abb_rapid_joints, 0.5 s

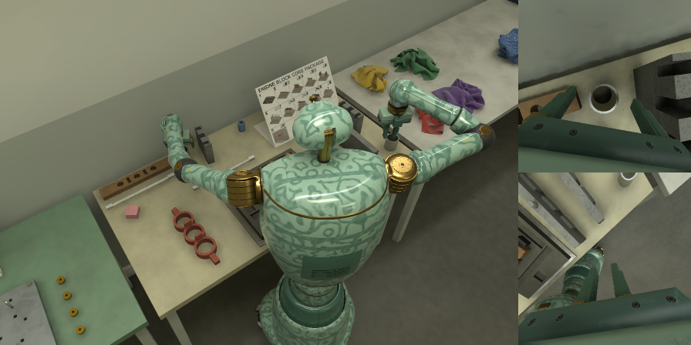R joints 106 76 -82 128 148 -127 99, 350 -328 1109, 0 1 -100, 0 -100 -1, 24. L joints 61 43 -38 45 81 -82 12, 619 515 887, 34 0 -94, -1 -100 0, 98. Torso joints 349. Base. Camera -735 226 2221, 65 -3 -76, -9 -99 -4
T_ROB_R: MoveAbsJ [106.1,76.1,-81.9,128.2,148.4,-127.4,98.9], vmax, fine, tool0;
T_ROB_R: g_MoveTo 24.4;
T_ROB_L: MoveAbsJ [60.6,43.1,-37.5,44.6,81.4,-81.7,11.7], vmax, fine, tool0;
T_ROB_L: g_MoveTo 98.1;
Set_torso [348.5];
Set_base [0.0,0.0,0.0];

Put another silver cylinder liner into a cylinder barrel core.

T_ROB_L: MoveAbsJ [60.2,39.5,-37.6,36.9,78.9,-75.2,5.6], vmax, fine, tool0;
